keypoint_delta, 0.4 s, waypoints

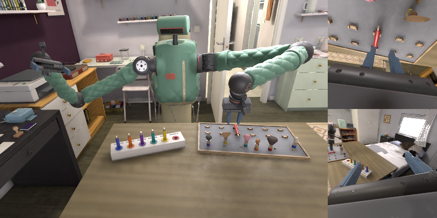R -481 204 805, 66 7 -74, -68 -37 -64, 110. L 298 476 773, 5 97 23, -99 2 15, 33. Base. Camera 555, -2 46 89, 100 5 0

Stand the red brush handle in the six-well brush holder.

R500500500 L522525487504490531503492529 B500500500
